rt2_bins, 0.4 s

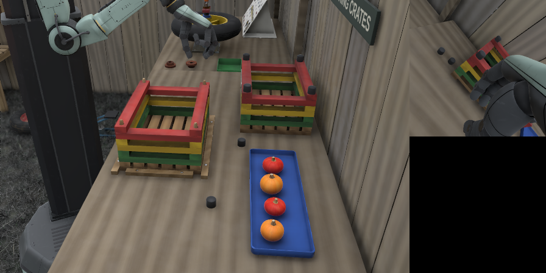R 212 458 1028, 14 -5 -99, 31 95 -1, 36, tips 19 28 148, 31 83 150, 8 84 150, -13 48 79. Base. Camera 1414 -59 1483, -78 35 -52, 41 91 0

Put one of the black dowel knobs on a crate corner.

0 98 197 112 126 118 138 174 128 128 128 128 128 128 128 128 128 128 128 128 128 128 128
